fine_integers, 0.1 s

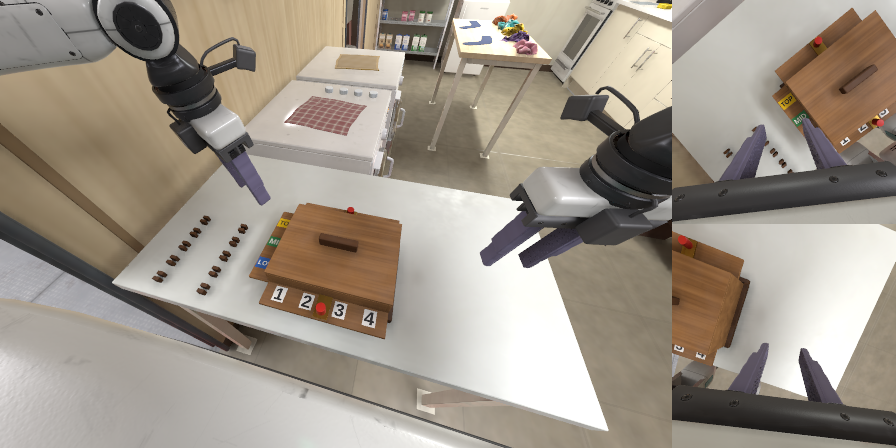R 393 -194 188, 10 2 -100, 21 -98 0, 51. L 425 262 198, 15 -9 -99, -50 -87 0, 60. Base. Head 15 51. Camera 143 20 502, 61 16 -78, 26 -97 0
39336,-19393,18798,-31062,-3247,-1521,5055,42486,26234,19811,29812,-8001,2586,6012,0,0,0,2602,8917

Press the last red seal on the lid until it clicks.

done
